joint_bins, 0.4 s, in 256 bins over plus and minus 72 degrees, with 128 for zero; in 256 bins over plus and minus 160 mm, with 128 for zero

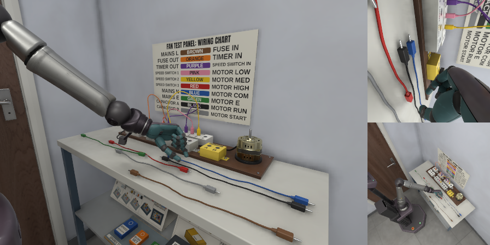R joints -31 27 -48 116 -104 17 75, 534 -209 50, 0 -79 -61, 100 -1 0, 13, tips 15 27 124, 15 66 125, 7 44 74, -10 40 66, -21 39 59. Torso joints 536. Base. Camera 106 -543 302, 77 59 -25, 60 -80 0

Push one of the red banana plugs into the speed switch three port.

134 132 135 129 116 131 142 34 128 128 128 128 128 128 128 128 128 128 128 128 128 128 128 128 128 128 128
